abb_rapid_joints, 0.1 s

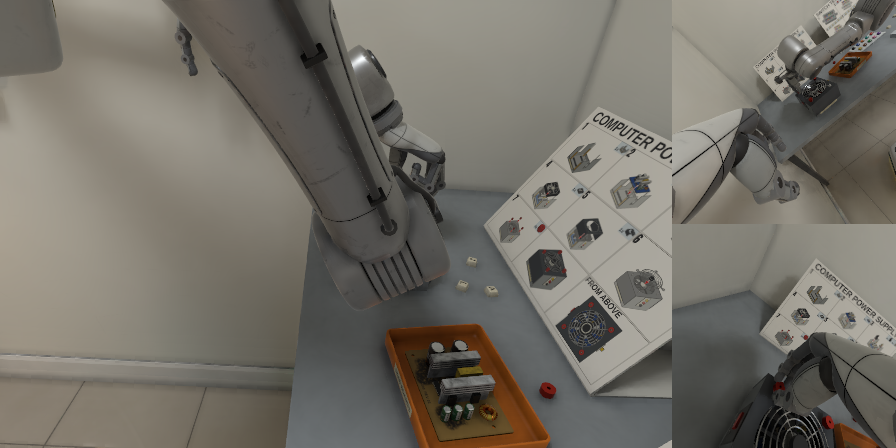R joints 28 13 -45 92 -11 -105 92, 619 -140 110, 3 -4 -100, 67 -74 5, 10, tips 16 38 134, 25 64 135, 7 63 135, -11 47 60. L joints 25 74 -34 136 71 -56 5, 497 256 272, 0 0 -100, -56 83 0, 31, tips 13 -18 134, 16 -84 136, 7 -47 80, -11 -43 71. Torso joints 849. Base. Camera -1 -447 438, 69 52 -50, 63 -77 7
T_ROB_R: MoveAbsJ [28.2,12.7,-44.7,91.6,-11.4,-105.1,91.8], vmax, fine, tool0;
T_ROB_R: g_MoveTo 9.8;
T_ROB_R: Set_thumb [16.4,37.6,134.2];
T_ROB_R: Set_index [25.2,64.5,135.1];
T_ROB_R: Set_middle [7.2,62.6,134.8];
T_ROB_R: Set_ring [-10.8,46.9,60.3];
T_ROB_L: MoveAbsJ [25.0,73.7,-34.0,135.5,70.8,-56.0,5.1], vmax, fine, tool0;
T_ROB_L: g_MoveTo 31.5;
T_ROB_L: Set_thumb [13.2,-17.8,134.4];
T_ROB_L: Set_index [16.3,-84.1,135.8];
T_ROB_L: Set_middle [6.9,-46.8,79.9];
T_ROB_L: Set_ring [-10.8,-43.5,71.4];
Set_torso [848.8];
Set_base [0.0,0.0,0.0];

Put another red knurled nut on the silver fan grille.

T_ROB_R: MoveAbsJ [27.3,17.1,-46.5,96.8,-8.6,-99.4,84.5], vmax, fine, tool0;
T_ROB_R: g_MoveTo 9.5;
T_ROB_R: Set_thumb [16.4,36.6,134.2];
T_ROB_R: Set_index [26.3,64.5,135.1];
T_ROB_L: MoveAbsJ [25.0,73.7,-34.0,135.6,70.7,-56.1,5.2], vmax, fine, tool0;
T_ROB_L: g_MoveTo 31.4;
T_ROB_L: Set_thumb [13.1,-17.8,134.5];
T_ROB_L: Set_index [16.3,-84.0,135.8];
T_ROB_L: Set_middle [6.9,-47.0,80.0];
T_ROB_L: Set_ring [-10.8,-43.5,71.6];
